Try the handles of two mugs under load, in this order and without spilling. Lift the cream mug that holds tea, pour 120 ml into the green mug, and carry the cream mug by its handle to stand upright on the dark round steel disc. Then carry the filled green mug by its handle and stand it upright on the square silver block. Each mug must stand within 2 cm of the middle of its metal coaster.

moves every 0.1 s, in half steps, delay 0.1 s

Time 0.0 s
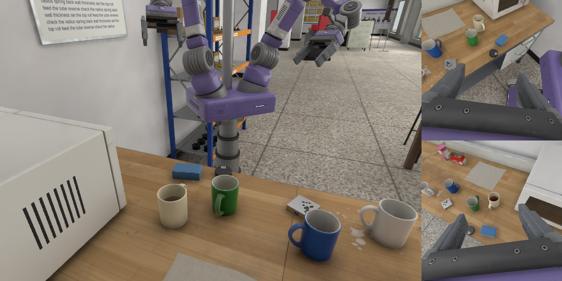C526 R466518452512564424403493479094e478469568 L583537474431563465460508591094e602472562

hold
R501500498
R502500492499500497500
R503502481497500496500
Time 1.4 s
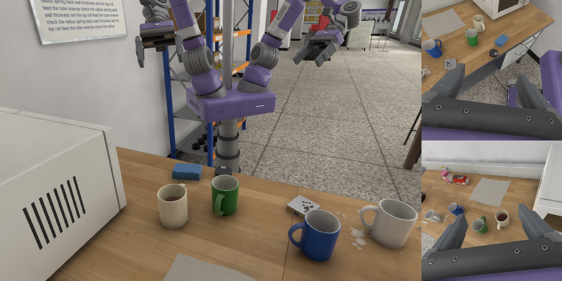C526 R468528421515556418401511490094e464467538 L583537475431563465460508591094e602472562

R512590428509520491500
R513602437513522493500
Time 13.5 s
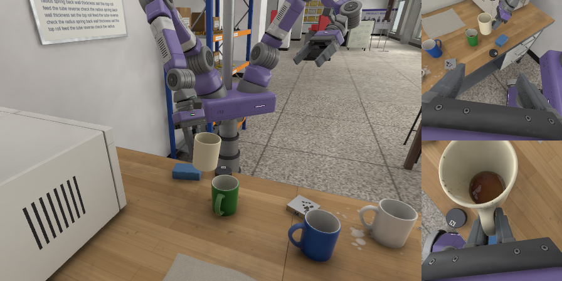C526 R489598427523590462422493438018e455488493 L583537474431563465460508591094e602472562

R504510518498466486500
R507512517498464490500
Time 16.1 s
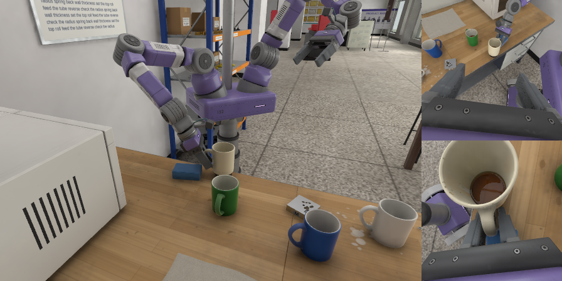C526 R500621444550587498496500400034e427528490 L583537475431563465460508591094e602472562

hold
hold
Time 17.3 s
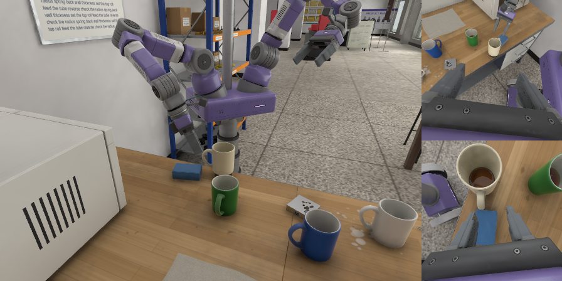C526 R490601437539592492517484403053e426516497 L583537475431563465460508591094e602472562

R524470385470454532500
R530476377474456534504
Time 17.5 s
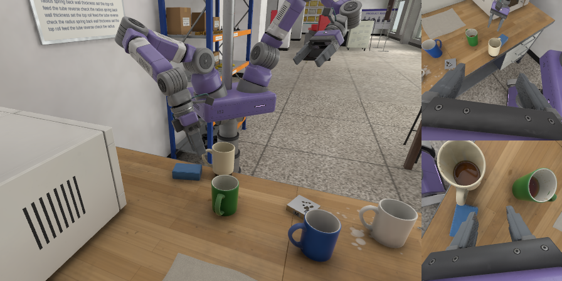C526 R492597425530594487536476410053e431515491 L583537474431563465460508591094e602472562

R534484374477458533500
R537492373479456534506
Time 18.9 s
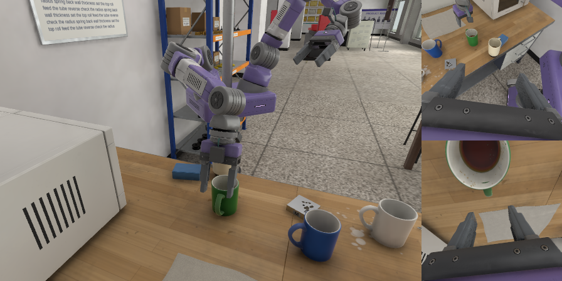C526 R504602379489594468594500467059e475532462 L583537474431563465460508591094e602472562

R500548500
R500560500500500500487
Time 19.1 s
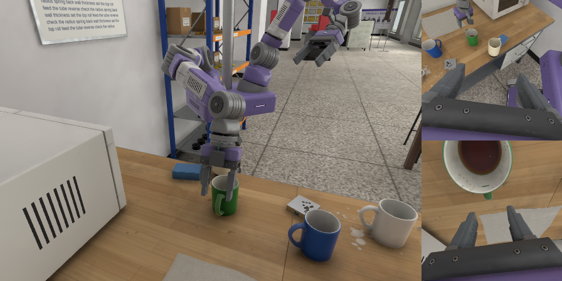C526 R504605379489594468594500467055e475534462 L583537475431563465460508591094e602472562

R500564500
R500560500
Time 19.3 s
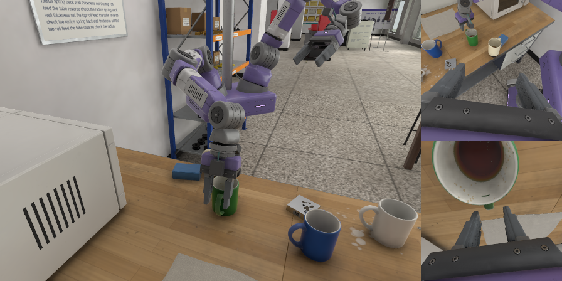C526 R504613379489594468594500467042e476537462 L583537474431563465460508591094e602472562

R500548500
R500536500500498500460
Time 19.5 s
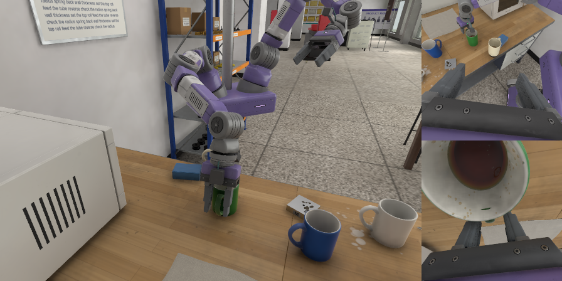C526 R504619379489594468594500467042e476541461 L583537474431563465460508591094e602472562

R499518497498498499460
R500506500500500500472
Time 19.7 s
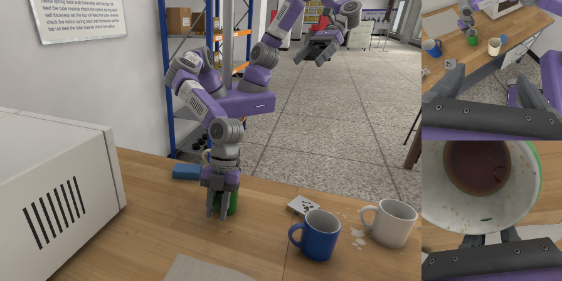C526 R504622379489594468595500468021e477544461 L583537474431563465460508591094e602472562

hold
R500500500500502500500
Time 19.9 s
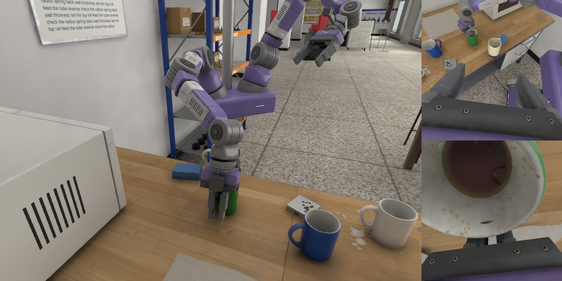C526 R504622379489594468594500467019e477544461 L583537475431563465460508591094e602472562

R495500502500510500500
R487500504500520500500
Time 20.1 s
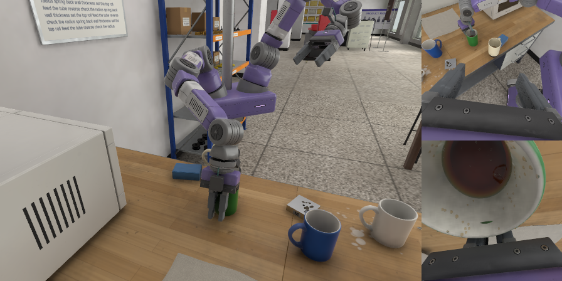C526 R504622379488594468594500466018e477544461 L583537474431563465460508591094e602472562

R479500510500532500500
R472500515500542500500
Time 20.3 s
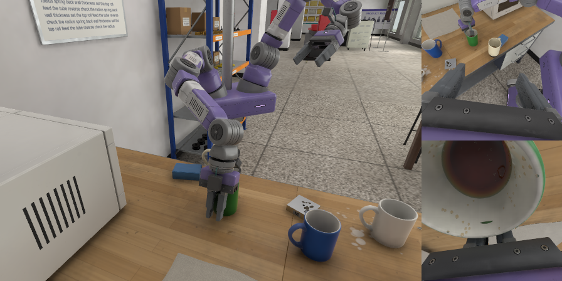C526 R502622380486594469591500458019e477544461 L583537474431563465460508591094e602472562

R470500521500550500500
R470500525500554500500
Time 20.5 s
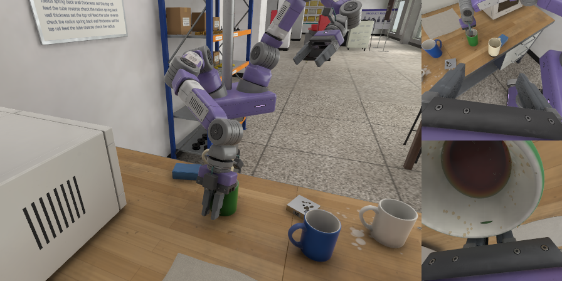C526 R499622382481594472582500443019e477543461 L583537474431563465460508591094e602472562

R472500529500556500500
R474500530500558500500
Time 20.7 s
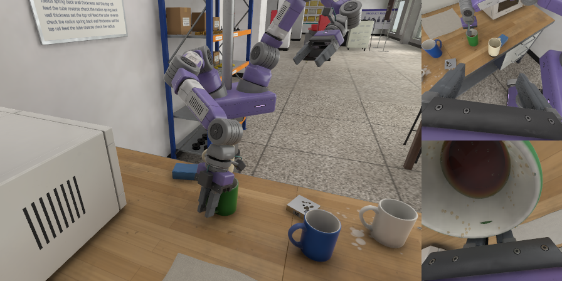C526 R496622385476594476569500427019e477543461 L583537474431563465460508591094e602472562

R479500534500558500500
R482500536502558501500
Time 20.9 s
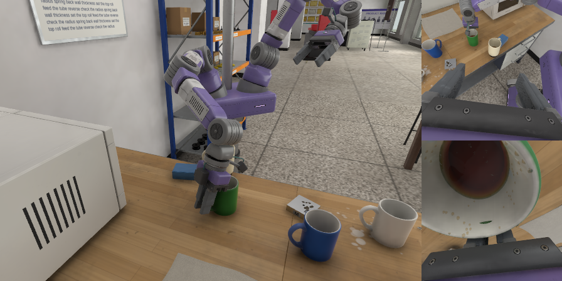C526 R493622388471594482552499414019e477542461 L583537474431563465460508591094e602472562

R486500538502556501500
R489500539500556500500
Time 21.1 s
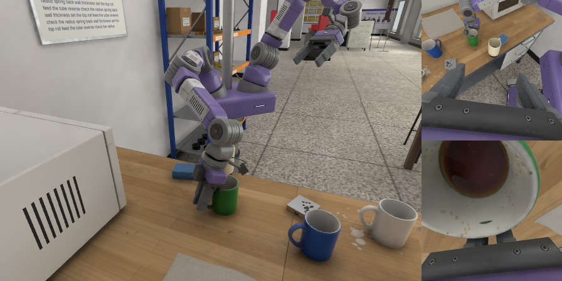C526 R492622392468594489532500405019e478542461 L583537474431563465460508591094e602472562

R491500540500556500500
R496500540500558500500
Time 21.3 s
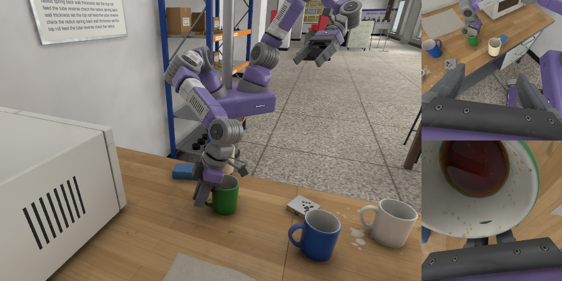C526 R491622396466594495512499401019e478542461 L583537474431563465460508591094e602472562

R502500541502558501500
R506500541502556501500
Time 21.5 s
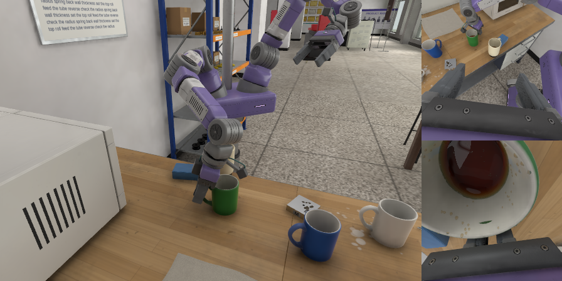C526 R490622400466594503490499400019e477541461 L583537474431563465460508591094e602472562

R512500539501556498500
R515500537501556498500
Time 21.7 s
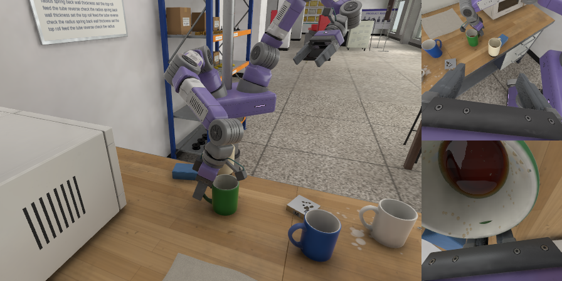C526 R491622405467594510470500405019e478541461 L583537474431563465460508591094e602472562

R517500533500554500500
R519500530500548500500
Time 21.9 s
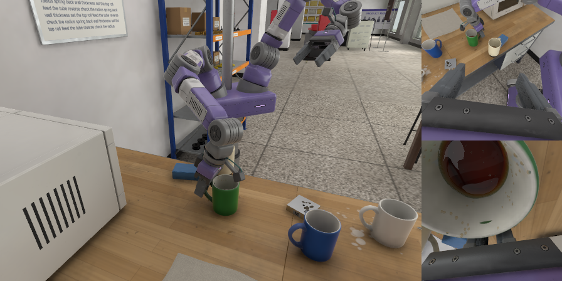C526 R493622409470594517451500413019e477542461 L583537474431563465460508591094e602472562

R515500523500536500500
R510500516503526499532
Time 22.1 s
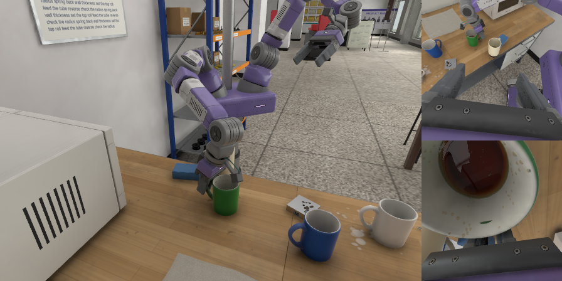C526 R495622411473594521437499422019e477542461 L583537474431563465460508591094e602472562

R505500507501514498500
R502500501500504500500
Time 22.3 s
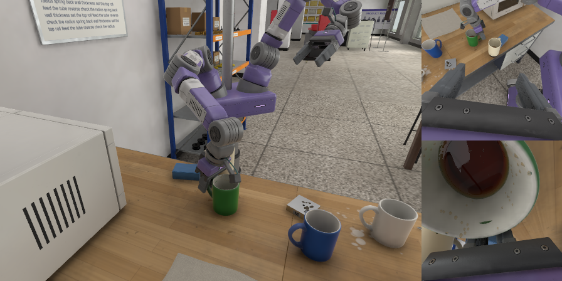C526 R496622413475594524431500428019e477542461 L583537474431563465460508591094e602472562

hold
hold
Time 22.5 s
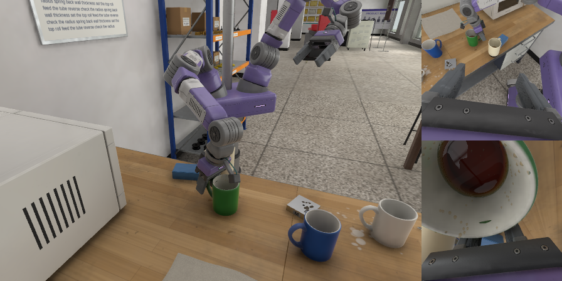C526 R496622413475594524430500428046e477542461 L583537474431563465460508591094e602472562

hold
R500500500498500499500
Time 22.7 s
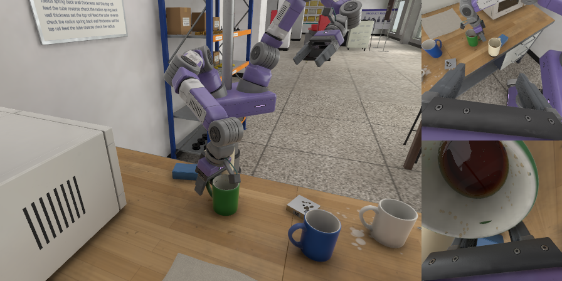C526 R496622413475594524430500428051e477542461 L583537474431563465460508591094e602472562

R501500498493500492500
R502502496486500484500e449486508
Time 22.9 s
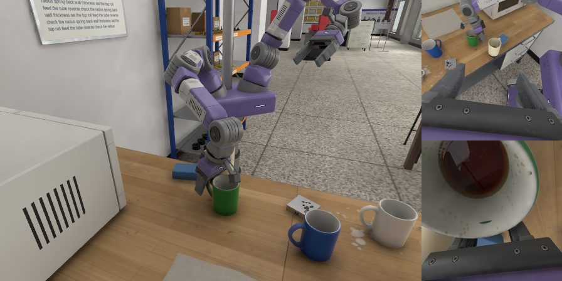C526 R496623413476594523430500428051e477542461 L583537474431563465460508591094e602472562

R504502496477500475500
R505500494470500467500
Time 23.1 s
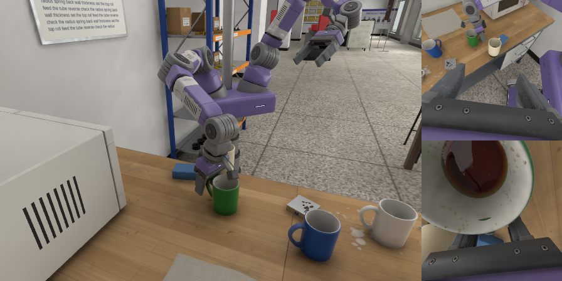C526 R497623412483597517430500428051e472540462 L583537474431563465460508591094e602472562

R508496493463500462500
R509496491462500459500
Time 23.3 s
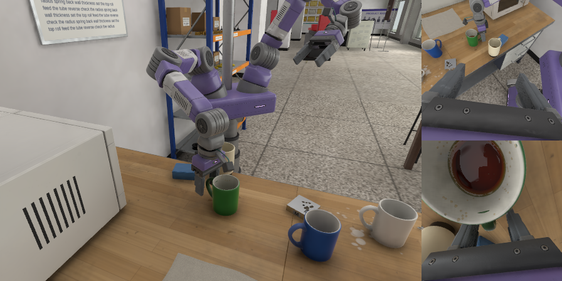C526 R497623412495600504430500428051e462537465 L583537474431563465460508591094e602472562

R512494490462500459500
R513492488465500462500
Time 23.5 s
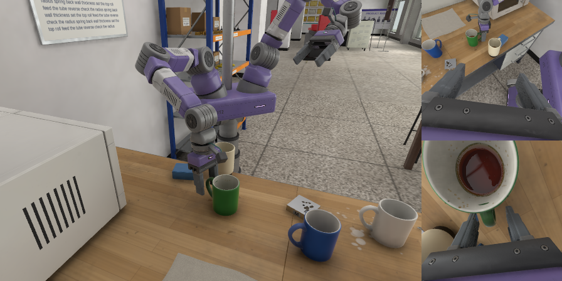C526 R498622411510599490430500428051e452533469 L583537475431563465460508591094e602472562

R512492490472500470500
R509494491481500479500
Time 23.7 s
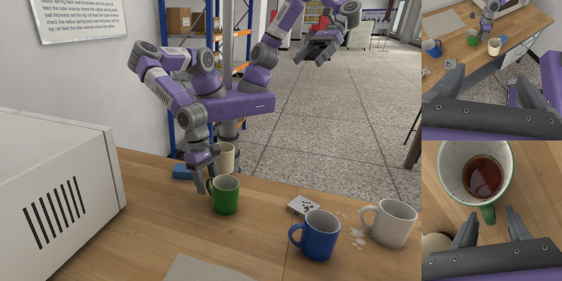C526 R500621410523595478430500428051e445532474 L583537474431563465460508591094e602472562

R507496495490500488500
hold
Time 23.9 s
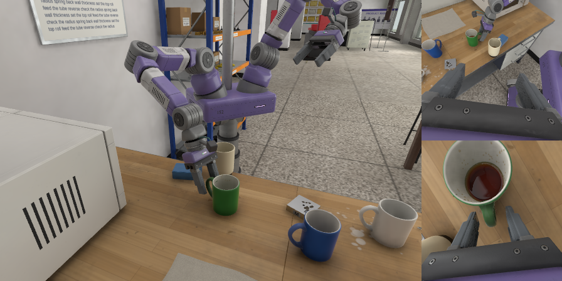C526 R500621409529592472430500428051e441533476 L583537475431563465460508591094e602472562

hold
hold
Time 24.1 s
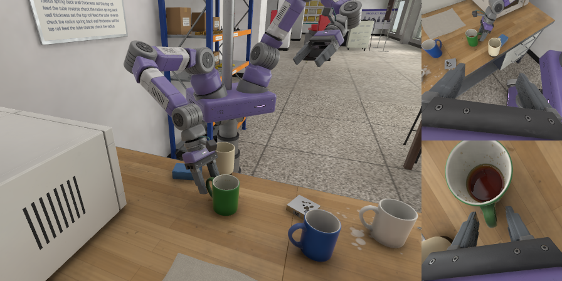C526 R501620409529591471430500428051e440533477 L583537474431563465460508591094e602472562

hold
R502510496500496500492
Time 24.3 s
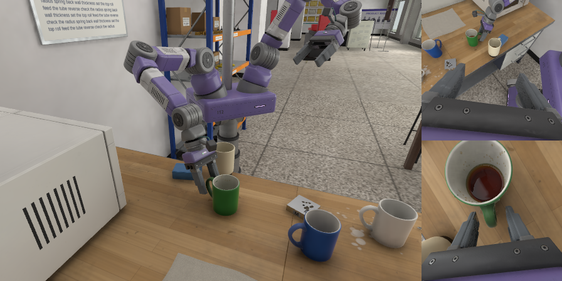C526 R501621409529591472430500428051e440533477 L583537474431563465460508591094e602472562

R505518494500492500500
R508524493500492500500
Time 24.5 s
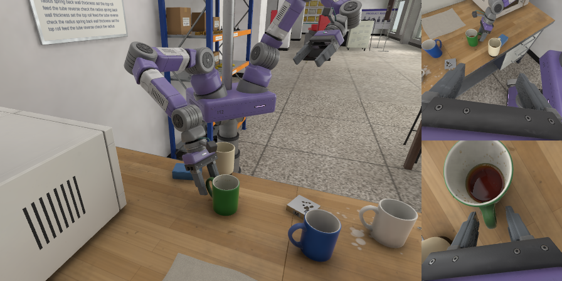C526 R501622408530591472432500427051e441534476 L583537475431563465460508591094e602472562

R508524493500494500500
R506516496
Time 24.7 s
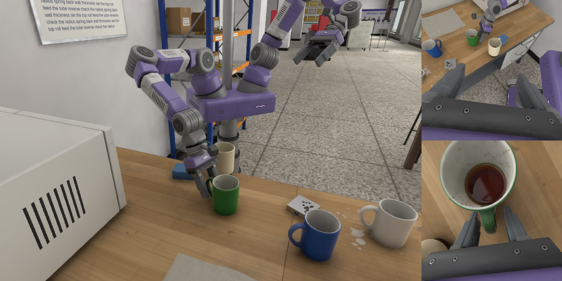C526 R502625407531591473434500425043e441536475 L583537474431563465460508591094e602472562

hold
hold
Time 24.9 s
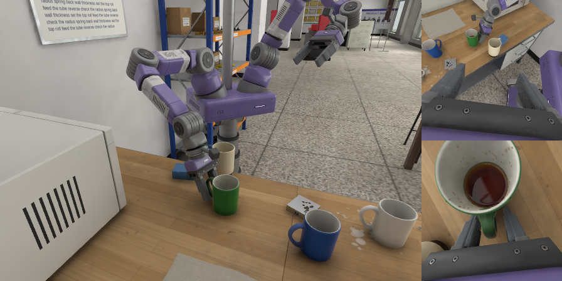C526 R502626407531591473434500425043e442538475 L583537474431563465460508591094e602472562

R500498500500500500460
R501500498500500500460
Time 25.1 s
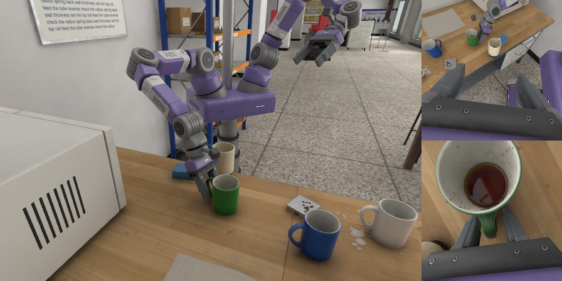C526 R502626407531591473434500425036e442538475 L583537475431563465460508591094e602472562

R501500498500500500472
R500500500
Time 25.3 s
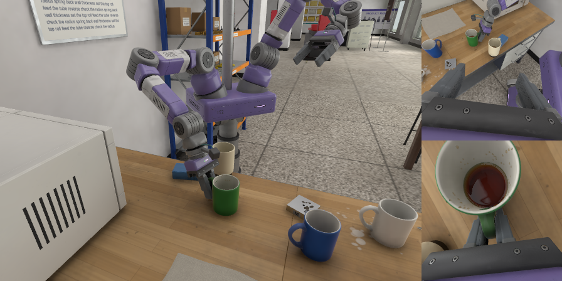C526 R502626407531591473434500425018e442538475 L583537475431563465460508591094e602472562

R500498500
R500490500
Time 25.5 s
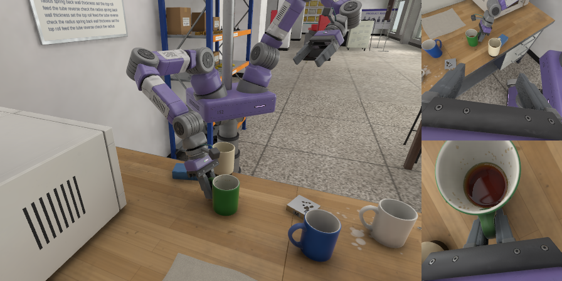C526 R502626407531591473434500425018e442538475 L583537474431563465460508591094e602472562

R500478500
R501460498
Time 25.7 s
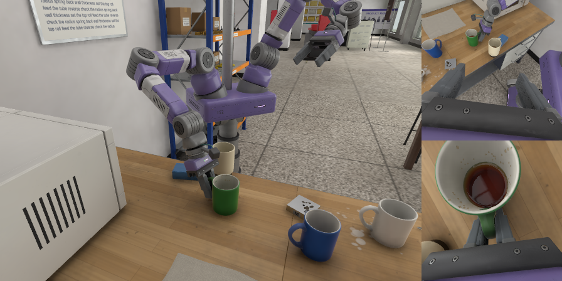C526 R502625407530592474434500425018e442538475 L583537474431563465460508591094e602472562

R501448498
R500448500
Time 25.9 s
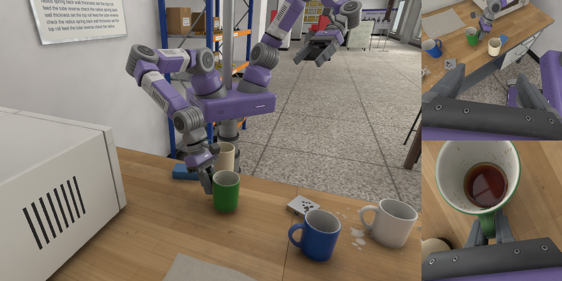C526 R502621407530592474434500424018e442536475 L583537474431563465460508591094e602472562

R502458501
R500478500
